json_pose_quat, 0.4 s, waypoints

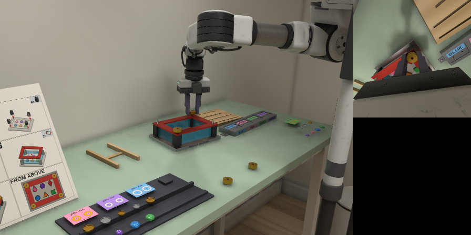R 671 80 74, 1 0 -100, -54 -84 0, 26. Base. Camera -189 1127 499, 63 -71 -32, -74 -67 3
{"arm": {"position": [0.671, 0.080, 0.074], "rotation": [0.000, -0.960, 0.279, -0.003], "gripper": 0.026}, "base": [0.000, 0.000, 0.000]}

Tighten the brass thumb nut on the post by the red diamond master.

{"arm": {"position": [0.671, 0.079, 0.074], "rotation": [0.001, -0.984, 0.179, -0.003], "gripper": 0.036}}
